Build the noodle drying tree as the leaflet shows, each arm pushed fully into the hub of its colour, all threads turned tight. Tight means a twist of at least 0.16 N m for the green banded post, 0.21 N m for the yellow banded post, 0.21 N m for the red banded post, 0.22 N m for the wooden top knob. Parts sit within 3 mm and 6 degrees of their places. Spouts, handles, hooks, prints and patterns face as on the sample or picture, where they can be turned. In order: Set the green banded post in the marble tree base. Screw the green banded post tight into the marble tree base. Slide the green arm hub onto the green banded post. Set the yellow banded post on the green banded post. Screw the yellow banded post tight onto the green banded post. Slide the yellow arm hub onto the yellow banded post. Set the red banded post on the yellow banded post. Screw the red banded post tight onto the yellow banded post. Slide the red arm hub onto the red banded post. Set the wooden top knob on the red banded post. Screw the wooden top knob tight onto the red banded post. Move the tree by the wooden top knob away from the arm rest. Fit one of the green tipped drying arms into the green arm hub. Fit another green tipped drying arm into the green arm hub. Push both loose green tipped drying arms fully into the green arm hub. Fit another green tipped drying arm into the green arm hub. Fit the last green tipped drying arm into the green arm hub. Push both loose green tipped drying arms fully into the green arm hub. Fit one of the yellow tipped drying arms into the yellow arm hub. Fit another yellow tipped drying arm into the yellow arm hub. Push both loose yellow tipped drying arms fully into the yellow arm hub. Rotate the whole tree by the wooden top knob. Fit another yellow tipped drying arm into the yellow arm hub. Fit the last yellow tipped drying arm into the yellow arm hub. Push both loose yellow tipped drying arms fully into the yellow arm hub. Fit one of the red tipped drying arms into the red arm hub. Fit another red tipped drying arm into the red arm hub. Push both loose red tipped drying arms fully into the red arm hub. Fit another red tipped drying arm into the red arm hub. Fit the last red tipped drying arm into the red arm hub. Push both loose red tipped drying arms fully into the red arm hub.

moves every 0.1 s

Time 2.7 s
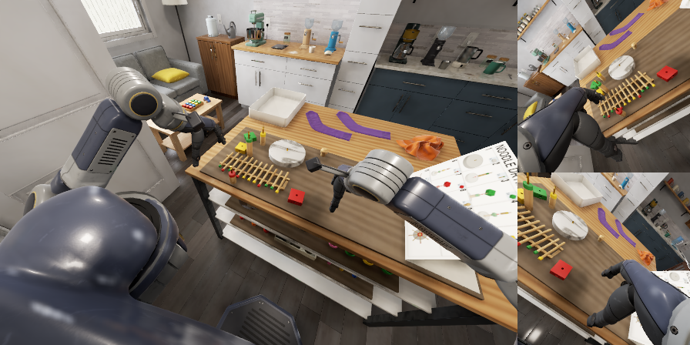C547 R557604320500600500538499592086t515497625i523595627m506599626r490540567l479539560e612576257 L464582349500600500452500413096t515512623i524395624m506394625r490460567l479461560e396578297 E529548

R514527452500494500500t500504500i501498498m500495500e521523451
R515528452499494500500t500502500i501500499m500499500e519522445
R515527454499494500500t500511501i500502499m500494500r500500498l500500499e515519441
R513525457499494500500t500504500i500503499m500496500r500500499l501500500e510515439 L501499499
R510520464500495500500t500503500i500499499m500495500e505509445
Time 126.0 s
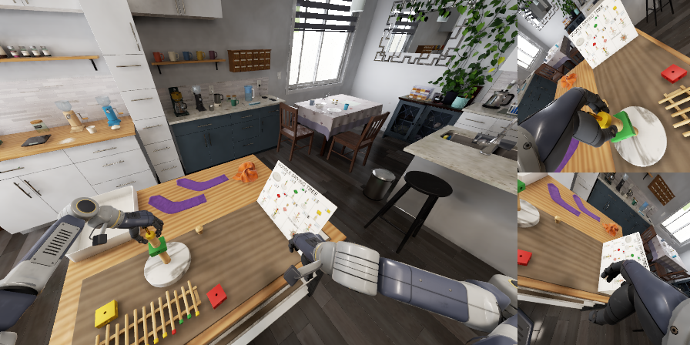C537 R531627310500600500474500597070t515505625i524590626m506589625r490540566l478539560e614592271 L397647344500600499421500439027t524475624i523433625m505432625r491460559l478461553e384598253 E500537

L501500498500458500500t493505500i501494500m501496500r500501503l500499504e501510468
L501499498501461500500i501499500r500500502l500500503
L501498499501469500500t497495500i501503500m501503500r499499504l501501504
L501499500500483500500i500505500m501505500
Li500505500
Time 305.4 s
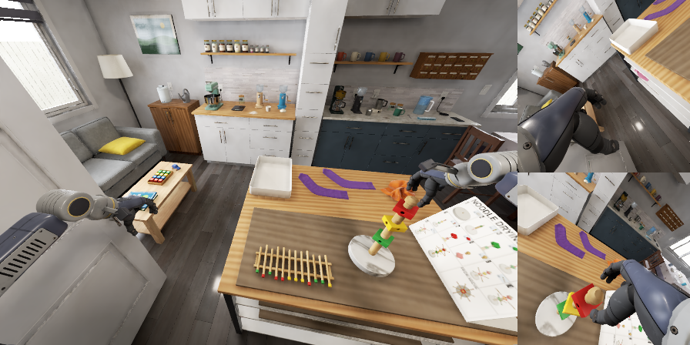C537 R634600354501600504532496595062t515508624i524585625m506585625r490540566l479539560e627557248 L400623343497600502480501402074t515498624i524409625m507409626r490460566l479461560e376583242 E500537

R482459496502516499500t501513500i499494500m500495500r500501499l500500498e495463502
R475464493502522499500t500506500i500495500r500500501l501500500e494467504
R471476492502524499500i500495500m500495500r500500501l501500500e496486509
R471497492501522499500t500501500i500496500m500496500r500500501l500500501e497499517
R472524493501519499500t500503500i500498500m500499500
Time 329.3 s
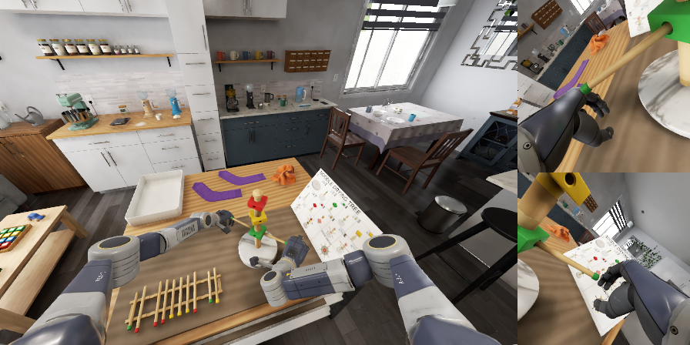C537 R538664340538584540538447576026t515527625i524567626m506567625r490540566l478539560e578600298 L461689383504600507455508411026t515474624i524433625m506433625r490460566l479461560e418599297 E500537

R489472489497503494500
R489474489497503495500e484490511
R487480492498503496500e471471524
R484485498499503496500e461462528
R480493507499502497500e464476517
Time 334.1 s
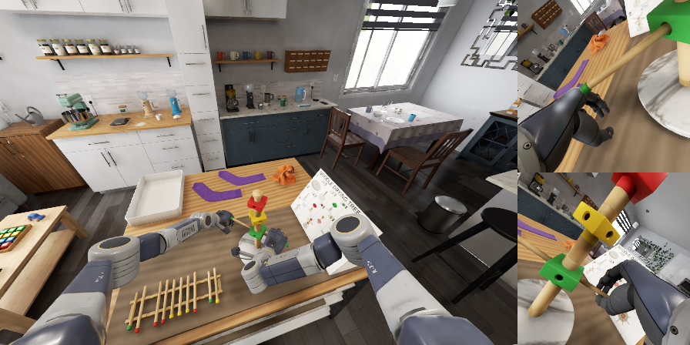C537 R518666352524585547539447575006t515536624i524557625m506557625r490542556l478542551e559593307 L461689383504600507455508411026t515474624i524433625m506433625r490460566l479461560e418599297 E500537

R502499499t500498500i500502500m500502500
R503498497t500497500i500503500m501503500
R506493492t500497500i500504500m500504499
R510489487t500493500i500508500m500508500r500499502l500499501
R517490484l501498505
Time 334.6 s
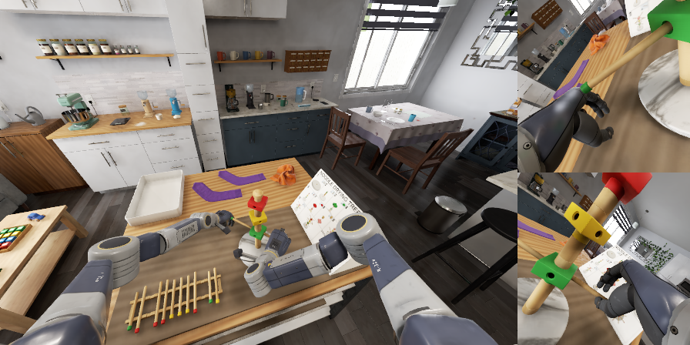C537 R522662348524585547539447576019t515530624i524564625m507563624r490541557l478541552e563592307 L461689383504600507455508411026t515474624i524433625m506433625r490460566l479461560e418599296 E500537

R523493482i500505500m500505501r500499506l500499503e520493500
R530496481r500499504l501498505e523493498
R534501482l500499504
R531509490t500499501m499501500r500500502e528506489
R524517498r500500502e525517483
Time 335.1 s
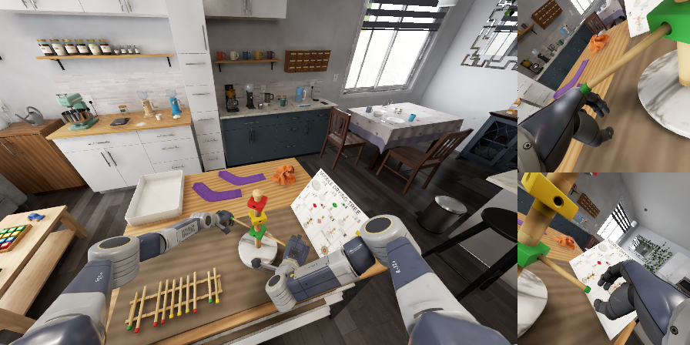C537 R537664341524585547539447575026t515527624i524567625m506567625r490540563l478539558e576590304 L461689383504600507455508411026t515474624i524433625m506433625r490460566l479461560e418599297 E500537

R516526508r500500502l501500502e517525480
R510533515r500500502e507528481
R507536518r500500502e499526484
R507534518r500500502e496525485
R506529514e494519489
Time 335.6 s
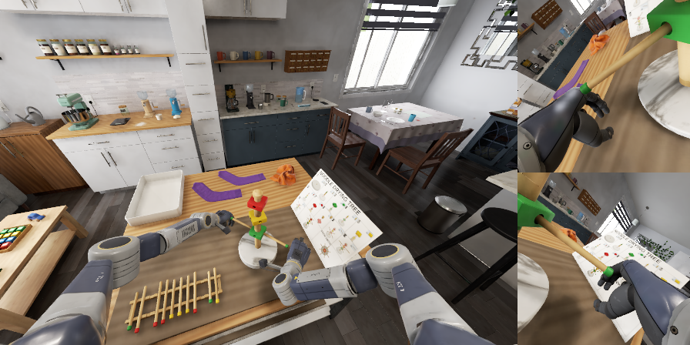C537 R543682349525585547539447575026t515526625i524567625m506567625r490540566l479539560e580604294 L461689383504600507455508411026t515474624i524433625m506433625r490460566l479461560e418599296 E500537

R505522510
R502511505
hold
hold
R496499497 L504499496501501500500
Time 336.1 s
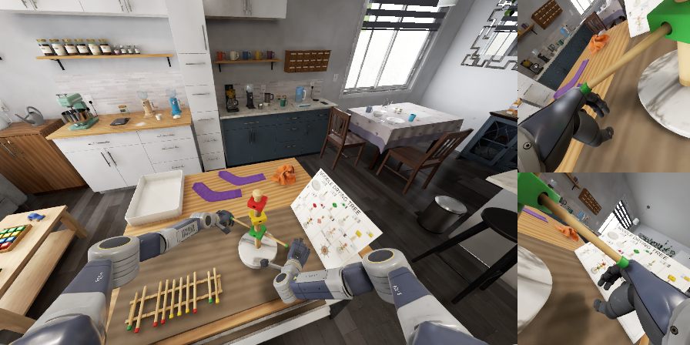C537 R543687352524585547539447576026t515526625i524567625m506567625r490540566l479539560e578607293 L461689383504600507455508411026t515474624i524433625m506433625r490460566l479461560e418599297 E500537

R492499496500500499500 L508499494
R491498497 L508499493
R492498499 L507499494
R494499501 L507499494
R495500502 L508500494
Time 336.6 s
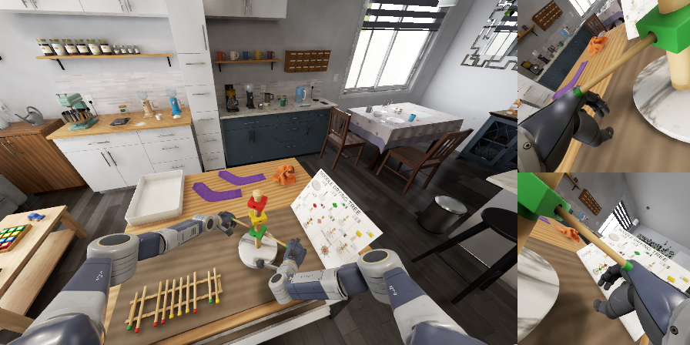C537 R540686351525585547539447575026t515526625i524567625m506567625r490540566l479539560e576608293 L464689381504600508455509411026t515474624i524433625m506433625r490460566l479461560e417597297 E500537

R494499504500500500500 L510500494
R492499505 L511501493
R492499504 L511502494
R492499504 L511503494
R493499504 L512503494e510491510
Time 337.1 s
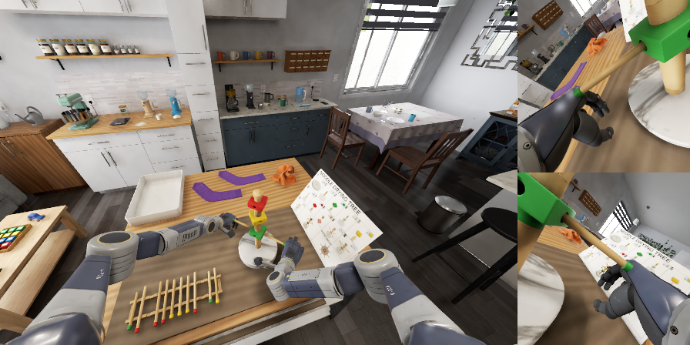C537 R537686354523585548539447575026t515526625i524567625m506567625r490540566l479539560e574609293 L467689379506600507455509411026t515474624i524433625m506433625r490460566l479461560e417596298 E500537

R493499504 L512502495e511491511
R492499504 L512502495e511494508
R491499505 L512503495501502503500
R492499504
R490498503
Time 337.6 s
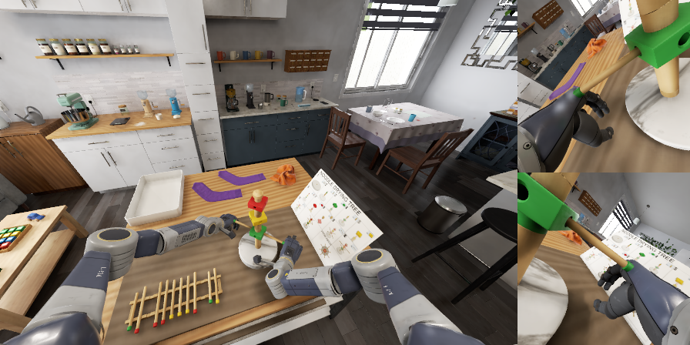C537 R536687355521585549540447575026t515526625i524567625m506567625r490540566l479539560e572609293 L468689377508599506456509411026t515474624i524433625m506433625r490460566l479461560e416594298 E500537

R490498502
hold
hold
hold
R499497496 L501504505
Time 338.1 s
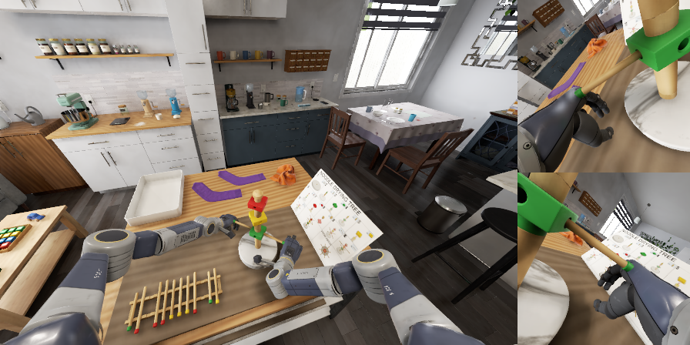C537 R536687355519585549541448575026t515526625i524567625m506567625r490540566l479539560e573609293 L469688376510599505457509410026t515474624i524433625m506433625r490460566l479461560e415594297 E500537

R507497493e498498503 L490503509504503508500
R516495492498506494500e500498502 L477501504504499508500e501492506
R521495492499509496500e503500499 L470498495503495506500t501499500i500499500m500501500e489482504
R517494496499510497500 L473498488501494502500i500501500
R512494499499510498500 L479499484500494501500
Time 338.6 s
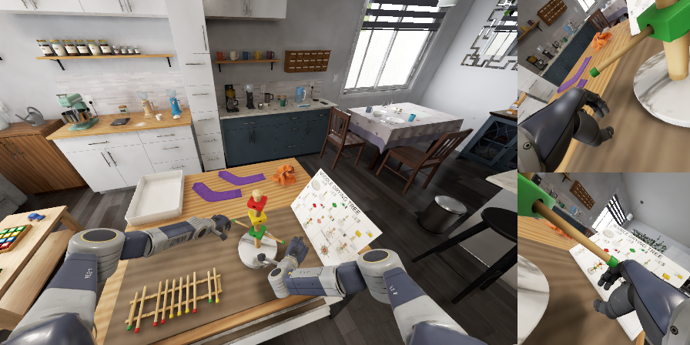C537 R543685353529585544546447571026t515526625i524567625m506567625r490540566l479539560e575608293 L456688375504600508460509409025t515473624i524433625m506434625r490460566l479461560e410592297 E500537

R509493500500510499500 L482498484500494501500
R509493499500511500500 L482497484501494500500m500499500e480524468
R510492499500511500500 L481496483501494500500m500499500
R515489500500515500500 L472495474501491500500
R520486501501521500500 L461494465501487500500m500501500
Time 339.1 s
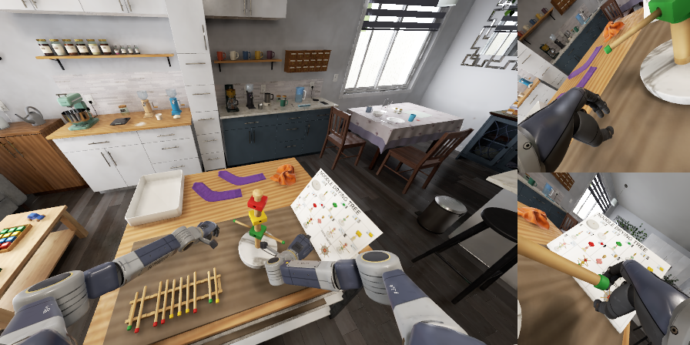C537 R550680353539585536563447557026t515526625i524567625m506567625r490540566l479539560e574609293 L443686364503599510474510404025t515473624i524434625m506433625r490460566l479461560e398602277 E500537

R518487499500520500500e490499504 L455493460501484500500
R513490498500515500500 L455494459500483500500i500501500
R508493500500509500500 L457496460500482501500t500496499m500502499l500500499
L460497462500480501500t500499500m500501500l501500500e506518446
L464499464500478501500t500498500m500502500l501500500e515518451
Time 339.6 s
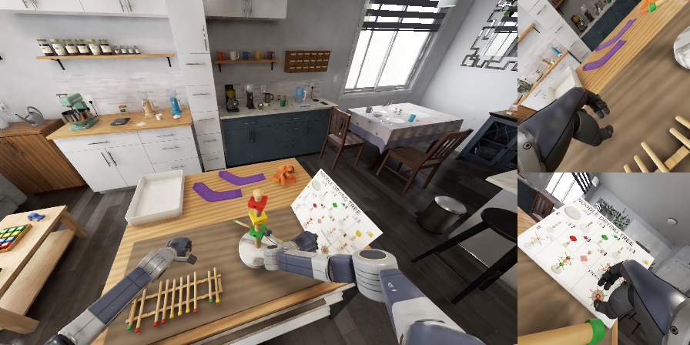C537 R556676353546585527573447544026t515526625i524567625m506567625r490540566l479539560e572609294 L422684345499599512505512401021t515471624i524434625m506435625r490460566l479461559e395614243 E500537

L467500466500477501500t500501500m500500501l500500501e523519456
R501500499 L471502467500475501500t500498500i500501500m500501500l499500500e523515465
L473503469500474501500t499500500e516509475
L476504472500473501500t500498500m500502499e510505485
L478505473500471501500t500500501m500501500l501500500e504502493
